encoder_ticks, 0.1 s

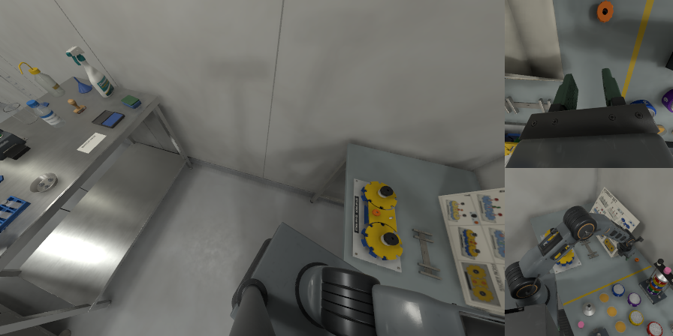R joints 70 48 86 5 32 -11, 261 -534 944, 13 -22 -97, -89 -45 -2, 42. Torso joints 588. Base. Camera -4 204 1600, 43 28 -86, 55 -84 0
2847,2594,3027,2105,2408,1928,42,588,0,0,2048

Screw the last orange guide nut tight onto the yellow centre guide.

2874,2684,2871,2167,2453,1749,42,588,0,0,2048
